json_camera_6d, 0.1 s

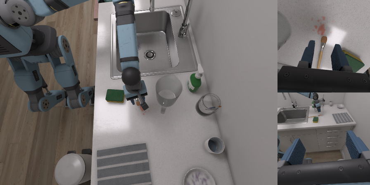R -814 -12 492, 99 7 11, 1 85 -53, 94. L -5 31 745, 14 53 83, -96 27 -2, 40. Camera 783, -8 -39 -92
{"right": {"position": [-0.814, -0.012, 0.492], "rotation": [0.132, -0.527, -0.840, 0.006, 0.847, -0.531], "gripper": 0.094}, "left": {"position": [-0.005, 0.031, 0.745], "rotation": [0.236, 0.800, -0.551, -0.962, 0.273, -0.016], "gripper": 0.040}}

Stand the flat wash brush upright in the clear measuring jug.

{"right": {"position": [-0.814, -0.012, 0.492], "rotation": [0.132, -0.527, -0.840, 0.006, 0.847, -0.531], "gripper": 0.094}, "left": {"position": [-0.005, 0.044, 0.780], "rotation": [0.242, 0.863, -0.442, -0.965, 0.261, -0.020], "gripper": 0.040}}
